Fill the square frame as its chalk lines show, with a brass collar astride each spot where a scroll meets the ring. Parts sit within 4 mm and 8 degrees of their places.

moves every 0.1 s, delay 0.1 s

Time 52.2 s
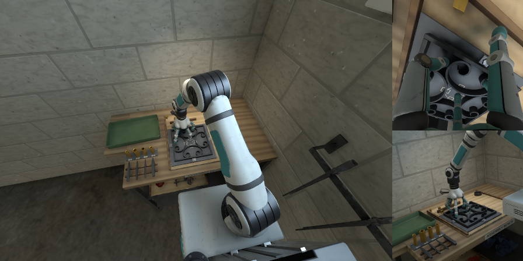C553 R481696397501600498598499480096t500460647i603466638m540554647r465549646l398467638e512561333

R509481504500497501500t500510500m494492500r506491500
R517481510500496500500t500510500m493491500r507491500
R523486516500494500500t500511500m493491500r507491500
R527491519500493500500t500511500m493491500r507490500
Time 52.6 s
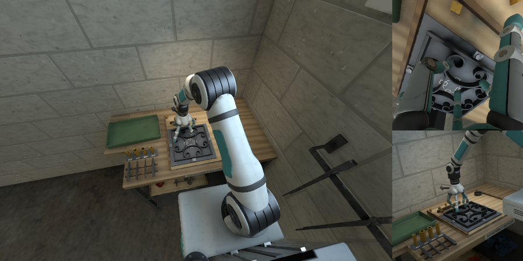C553 R485689401500600498599500484072t500472647i610464631m533545647r472539647l388463629e516558332

R530496521500492500500t500511500m493491500r507490500
R531498521500491500500t500505500m493490500r507490500
R530498521501491500500t500504500m493490500r507491500
R530499520501491500500m493490500r507491500
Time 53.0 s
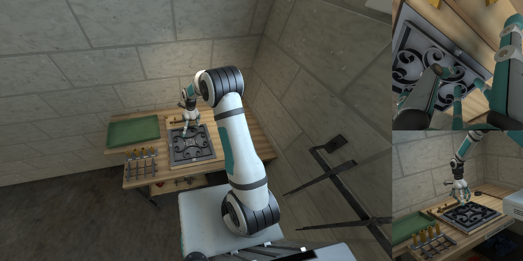C553 R497688410500600498600500497046t500483647i611464631m525534647r480527647l388463629e522560336

R530499520501491500500m493491500r507491500
R530499520501490500500m493491500r507490500
R530499521501490500500m493491500r505493500
R530499521500490500500m493490499r503495499
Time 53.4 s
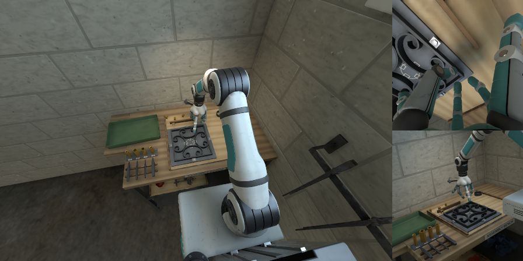C553 R509688419500600499599500511026t500485647i611464631m516523647r488517647l387463629e528564340

R530499521500491500500m493490499r502497499
R530499520501491500500t500504498i501500499m499497498r503496498l501501501
R530499520501491500500t500500499i502499498m500499500r501499500l499500500
R530499521501490500500t500499500m499498500
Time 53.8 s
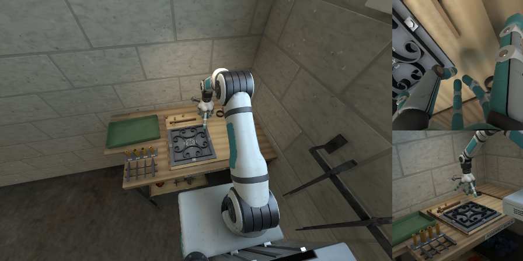C553 R522688428500600499597500525015t500487646i610464632m511514646r491512646l388463629e534569344

R530499521501491500500t500502499i502499498m498498499r501499499l501500501
R530499520501492500500t500507497i498501501m496495497r503495497l506502505
R529500520501492500500t500509495i494502505m495494496r505494496l506502505
R528502520501493500500t500505497i493503506m497496498r503496498l506502505
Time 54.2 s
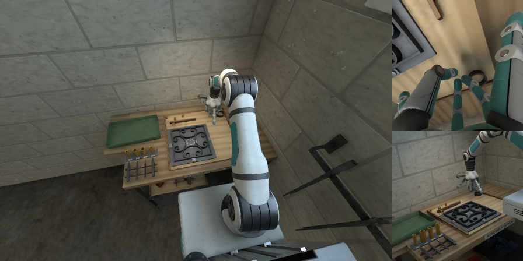C553 R534688437500600500593500538008t500491644i609464633m508511644r493510645l390464632e540576348

R523507516500495500500t500493504i504499496m501502503r498504503l496499496
R517511511500496500500i507498494
R510508505r498504502
Rt500498501i505498496l498499499
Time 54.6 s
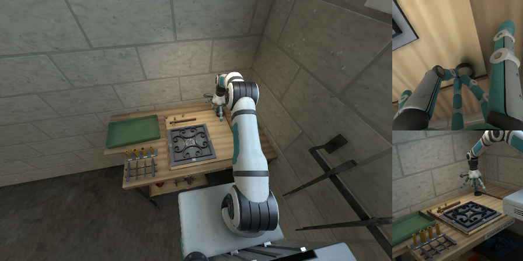C553 R543691443500600500590501544012t500486646i606466635m509512647r492511646l389464630e543583352

hold
Ri504499496
Ri504499496
Ri503499497
